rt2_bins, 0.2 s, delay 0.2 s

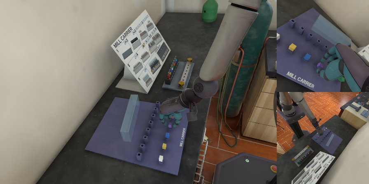R 490 142 44, 0 0 -100, 99 11 0, 11, tips 15 29 124, 15 65 126, 6 43 74, -10 40 66, -21 39 60. Base. Camera 339 593 673, 38 -63 -68, -90 -41 -13

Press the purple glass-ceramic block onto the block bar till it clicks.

0 128 128 128 128 128 128 246 128 133 127 128 124 128 128 128 128 128 128 128 128 128 128 128 128 128
